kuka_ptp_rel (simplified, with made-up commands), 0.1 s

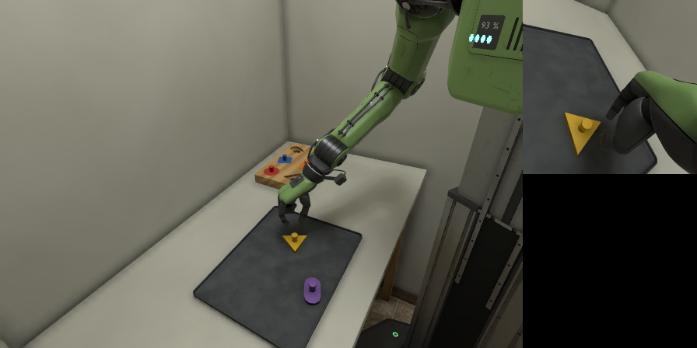R joints -41 34 110 -33 44, 264 -326 70, 3 1 -100, 97 -23 3, 14, tips 15 26 124, 16 67 125, 6 44 74, -10 40 66. Torso joints 870. Base. Camera 550 264 632, -28 -81 -52, -92 38 -9

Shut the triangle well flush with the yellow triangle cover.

PTP_REL {A1 1.26, A2 -1.91, A3 -1.14, A4 -0.28, A5 -0.45}
GRIP(14.4)
